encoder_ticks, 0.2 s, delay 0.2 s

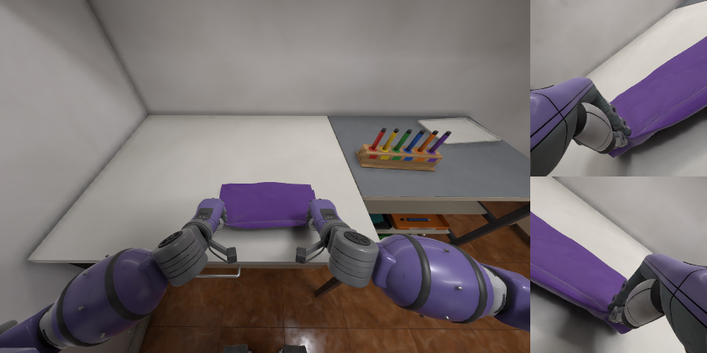R joints 53 53 -72 135 -9 -81 81, 406 -135 848, 25 0 -97, 97 -1 25, 0, tips 14 40 125, 22 49 125, 4 49 126, -13 47 122. L joints 32 44 -49 135 -12 -77 63, 408 129 848, 26 0 -97, -97 0 -26, 0, tips 13 -39 125, 24 -47 125, 6 -49 125, -10 -43 55. Torso joints 446. Base. Head 0 49. Camera 159 0 1327, 66 0 -75, 0 -100 0
2648,2646,1224,3588,1941,1131,2974,0,14,40,125,22,49,125,4,49,126,-13,47,122,2410,2544,1495,3582,1912,1173,2767,0,13,-39,125,24,-47,125,6,-49,125,-10,-43,55,446,0,0,2048,2049,2602

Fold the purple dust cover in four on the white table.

2581,2656,1185,3609,1834,1123,3014,0,22,86,96,18,21,109,5,36,118,-13,47,122,2338,2565,1463,3601,1816,1195,2818,0,22,-86,96,15,-25,112,4,-27,110,-10,-44,55,446,0,0,2048,2050,2602
